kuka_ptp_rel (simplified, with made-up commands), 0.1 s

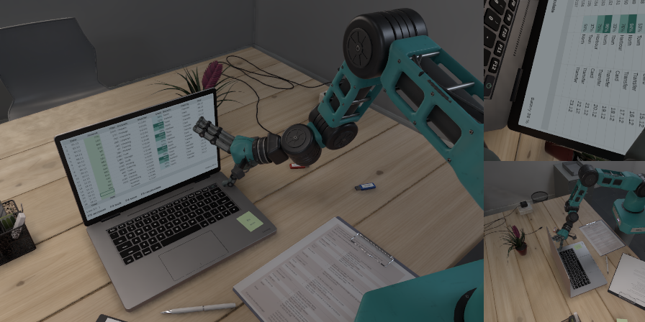R joints -7 70 97 -56 -29 -60, 599 296 92, 50 78 -36, 19 31 93, 106, tips 0 -80 106, 19 93 101, 0 93 101, -19 93 102. Camera -127 442 676, 74 -23 -63, -29 -96 1

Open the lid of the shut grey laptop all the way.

; hold
